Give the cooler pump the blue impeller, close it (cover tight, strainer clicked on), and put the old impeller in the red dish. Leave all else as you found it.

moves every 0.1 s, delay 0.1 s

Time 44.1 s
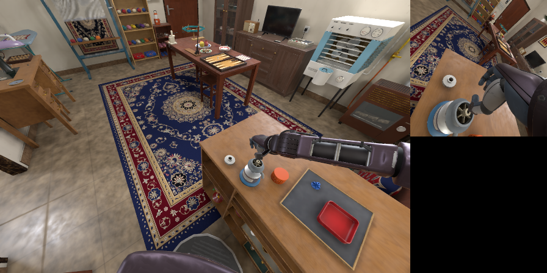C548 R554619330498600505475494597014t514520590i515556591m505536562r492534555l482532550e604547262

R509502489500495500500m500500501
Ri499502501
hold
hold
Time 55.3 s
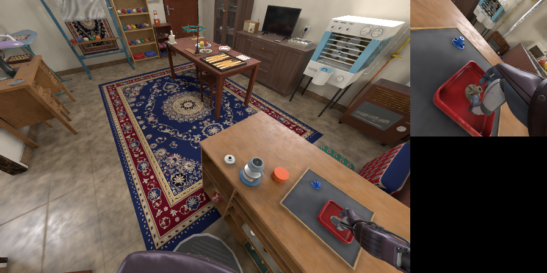C548 R634661277504600504572494569016t514519591i514560592m505536561r491534554l482533549e615565217

R499498500l500500501
R499493500t500501500i500498499
R499484500t500504499i500495498m500500498r500500499l500500499
R499474504t500501499i500498499m500501500r500500501l501500500
R499468513t500501500i500500501
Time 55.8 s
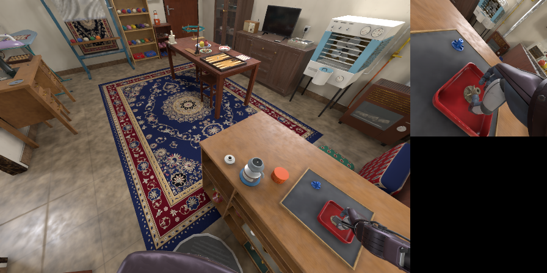C548 R634657277504600504572494569012t514521590i514557591m505536561r491534554l482533549e615563214

R499473526t500499501m500500501r500500501
R499486540500498500500m500500501e501498527
R498497549t500499500e500502542
R498501551500498500500e498503547
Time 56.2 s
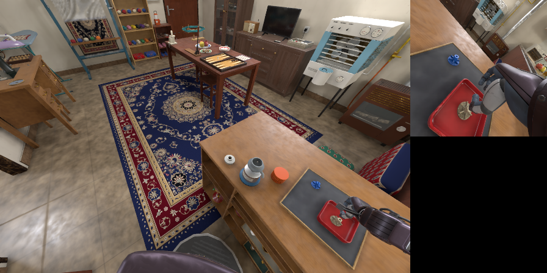C548 R634649289504600504571494570014t514521591i514558592m505537562r492534556l483533550e615562223

R498501547500498499500e495505543
R498500540
R498500534500499500500
R499500527500499500500
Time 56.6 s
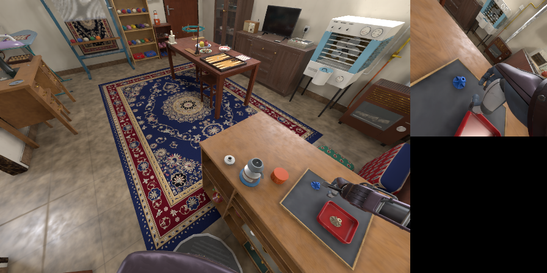C548 R634650307504600504569494572014t514521590i514558592m505537562r492534556l483533550e613564238

R499499518
R499499508
R499499501
hold
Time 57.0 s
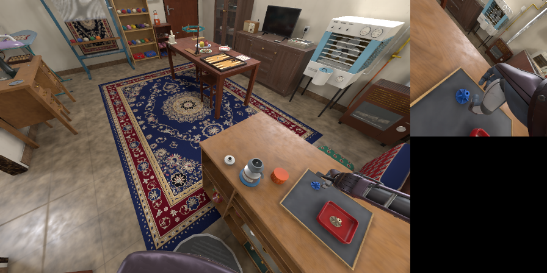C548 R634650313504600504569494572014t514521590i514558592m505537562r492534556l483533550e612565242

hold
hold
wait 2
R499499498
hold
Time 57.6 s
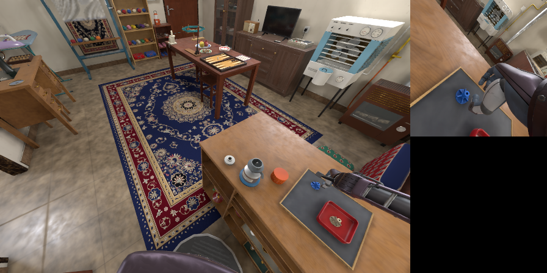C548 R634650313504600504569494572014t514521590i514558592m505537562r492534556l483533550e612565242

hold
hold
R500509502
R501518503
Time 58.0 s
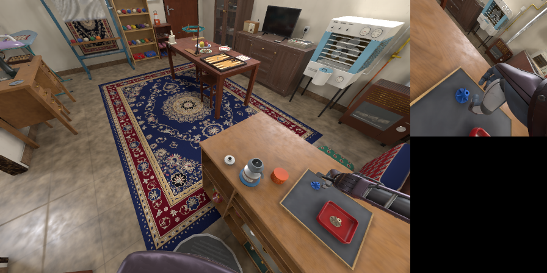C548 R634652313504600504569494572014t514521590i514558592m505537562r492534556l483533550e612566243

R500524503
R500523502
R499520501
R499514501
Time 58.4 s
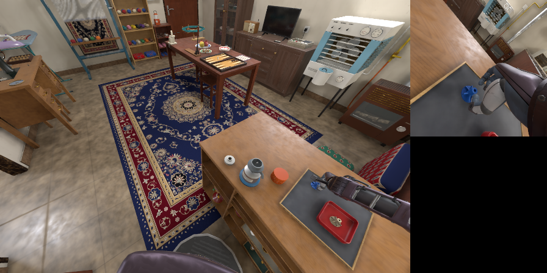C548 R634661314504600504569494572014t514521590i514558592m505537562r492534556l483533550e609572247

R499508500
hold
hold
Rt501505500i501495499
hold
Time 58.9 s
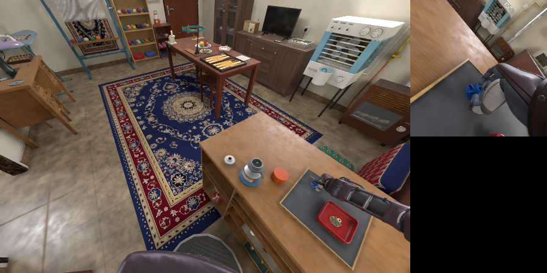C548 R634663315504600504569494572014t514521590i514558592m505537562r492534556l483533550e608574247

Ri500495500
Rt500502500i500495500
R499499499t500501500i500495500
Rt500502500i501495500
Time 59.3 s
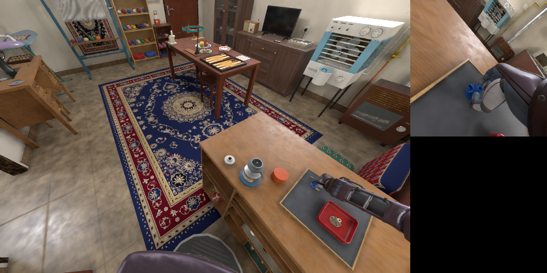C548 R634663314504600504569494572006t515526590i515551592m505537562r492534556l483533550e608574247

Rt500499500i500499500
Rt500501499i500498499m500500499r500500499
Rt500504498i501496497m500500497r500500497l500500498
hold
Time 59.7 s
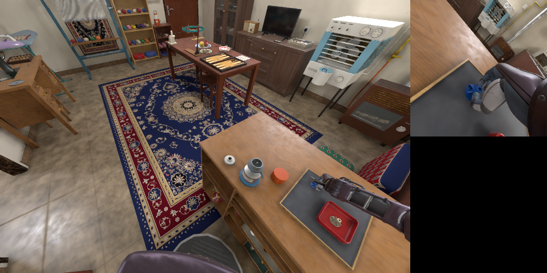C548 R635663314504600504569494572005t515525590i515549592m505537562r492534555l483533550e608574247

Rt501505498i501495498m500500497
Rm500500497r500500498l501500498
Rr500500498
Rt500505498m500500497r500500498l501500498
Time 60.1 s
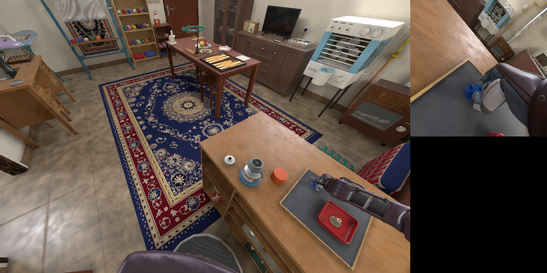C548 R634663314504600504569494572004t515526590i516548591m505537558r492534552l483533547e608574247

Ri501495498r500500498l500500498
hold
R499493500500498500500m500500498r500500498l500500498
R499483500500495500500e506485496
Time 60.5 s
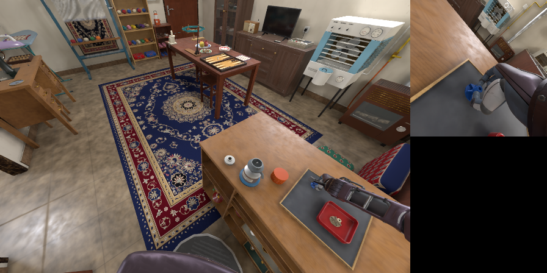C548 R634663314504600504569494573003t515527590i516548592m505537556r492534550l482533545e608574247

R497471500500491500500
R493462500500488500500m500501498r500501499l500501499e512475482
R484457502500486500500e511474480
R474458503500485500500e509478480
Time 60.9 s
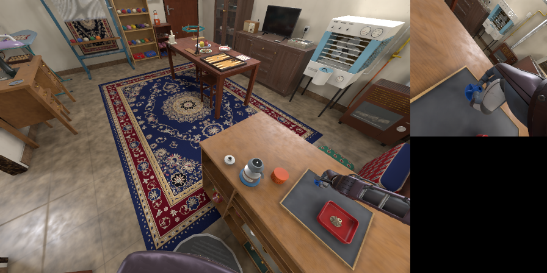C548 R633650315503600505558494581004t515527590i516548592m505537553r492534549l482533544e612563241

R466462505500485500500e506481484
R459468506500484500500t500505499r500501499l500501499
R456471507500484500500
R455474507499484500500
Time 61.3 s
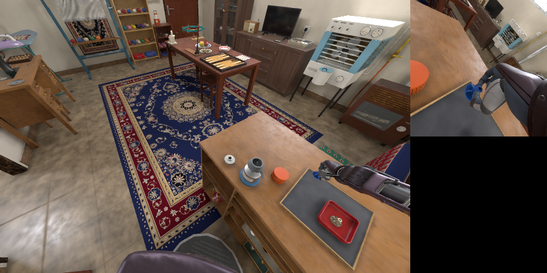C548 R619636317503600506540494592004t515527590i516548592m505538553r492535548l482534543e614557236

R455474507499484500500
R455475507500484501500
R454477507500485501500e498487507
R452479507500484500500e497487511
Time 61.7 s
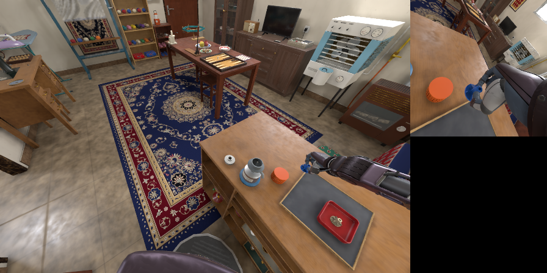C548 R601625320501600506518494598004t515527590i516548592m505538553r492535547l482535542e614552238

R450484508500484500500e496489515
R449490508500485501500e494492520
R449495508500485501500e492497524
R450500508500485500500e491500525
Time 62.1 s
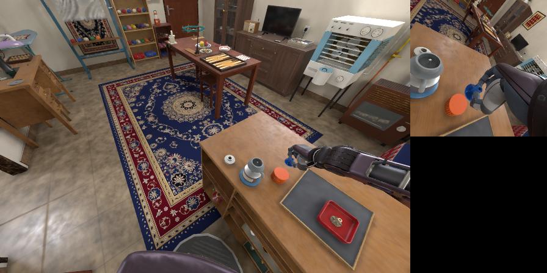C548 R581620323500600506497494600004t515527590i516548592m505538553r492535547l482535542e612549246

R452503507500485500500
R457503506500487500500
R464503505500489500500
R472502504500491500500
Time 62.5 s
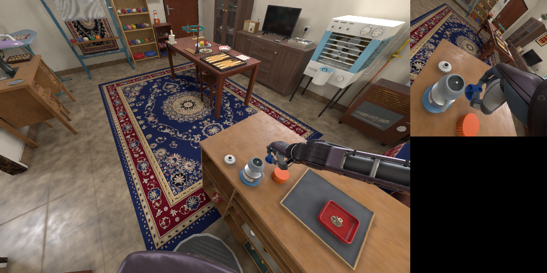C548 R563620326499600505477495597004t515527590i516548592m505538553r492535547l482535542e608549255

R481501503500494501500
R490500501
hold
hold
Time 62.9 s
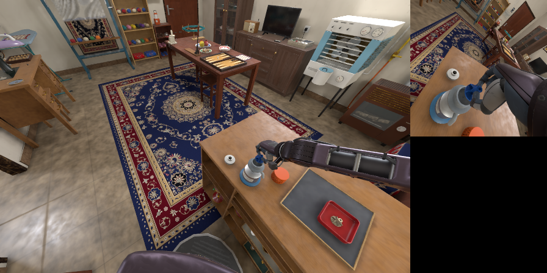C548 R557621327498600505471494595004t515527590i516548592m505538553r492535547l482535542e606549258

hold
R500506500
R500512501
R500514502t501505498r499501499
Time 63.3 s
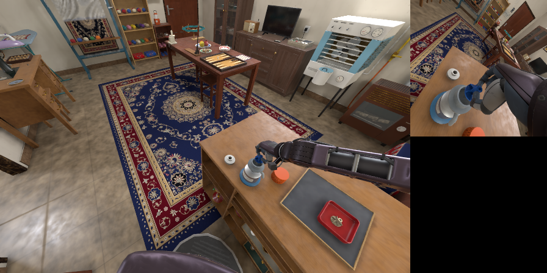C548 R557623327498600505471494595004t515527590i516548592m505538553r492535547l482535542e606551259

R499510501
R499505500
hold
hold
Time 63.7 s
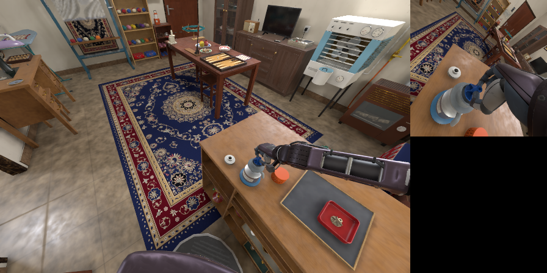C548 R557626328498600505471494595004t515527590i516548592m505538553r491536547l482535542e606553259

hold
R498501500
R498502500
R499503500
R499503500
R499503500
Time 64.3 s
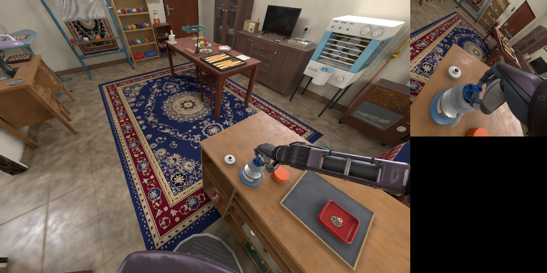C548 R557627328498600505471494595004t515527590i516548592m505538553r491536547l482535542e606554259

hold
R498502500
hold
hold
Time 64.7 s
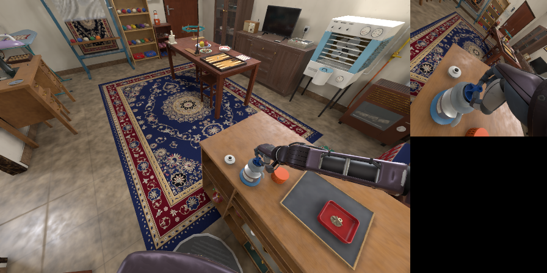C548 R557628328498600505471494595004t515527590i516548592m505538553r491536547l482535542e605554260

Rt501504499i500496498
R499501499t500501500i500499500
R499500499t500499500i500501500
Rt500497500i500503500
Rt500494501i500505500
R499499500t499492501i499510500m500499504r500499503l501498502
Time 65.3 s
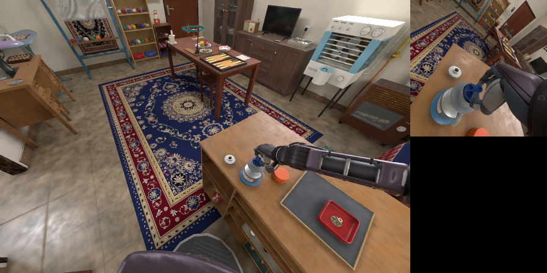C548 R557628328498600505471494595007t515525590i516550592m505538553r491536547l482535542e606554259

R499495500t499497500i499508500m500500505l500498504e499493502
R498491500i499504500m500500505r500498506l500499503
R498486499m500500505r500499503l500500505
R499482499m500499504
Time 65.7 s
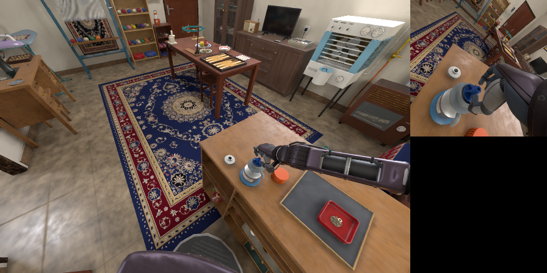C548 R557626328498600505471494595015t514520590i514559592m505537558r491534551l482533546e605552260

R499477499m500499504r500500502
R498477499
R499484500l501500501
R499494500r500500502
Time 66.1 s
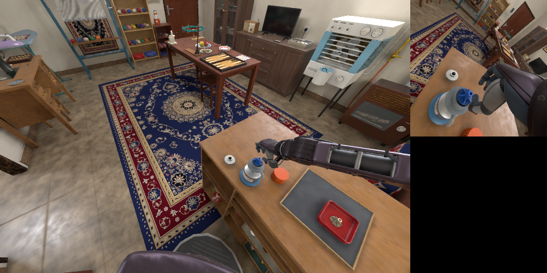C548 R557618328498600505471494595014t514521590i514558592m505536562r491534553l482533549e606546258

hold
hold
hold
hold
Rt511506502i499507502m500500505r500500501
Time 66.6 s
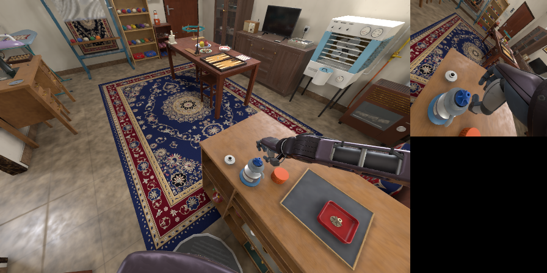C548 R557617328498600505471494595014t514521590i514558592m505536562r491534555l482533550e606546258

Rt530520500i500529506m499509526r500498512l500498504
Rt540536491i504549499m497545543r498519539l497505524
Rt531548478i506548491m498582525r493562541l490533537
Rt506550471i507534484m500583497r494588513l480563522
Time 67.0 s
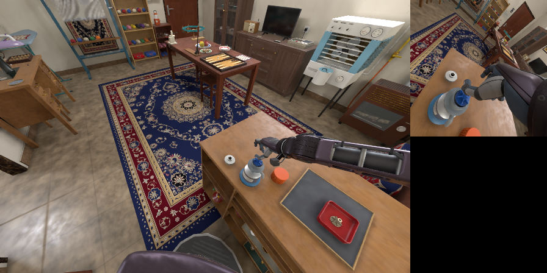C548 R557617328498600505471494595025t555552585i517604594m503575607r490550594l481538574e606546258

Rt491536477i505514491l484561502
Rt489518488i503506495l496539488
Ri502503497m500506494r500509491l501516488
R498500500501501500500t497501501
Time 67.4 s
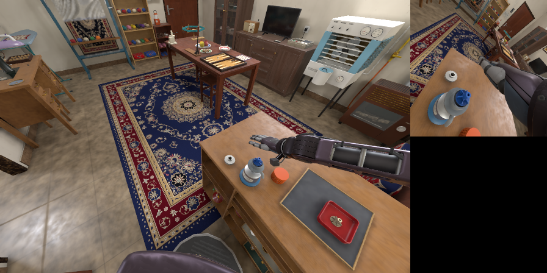C548 R557617328498600505471494595024t549586562i522619583m504628587r485620584l466599576e606546258

R497506501506503501500l501504496
R495513502512506502500
R494518503516507502500t499501500
R494518504517508503500t500501499
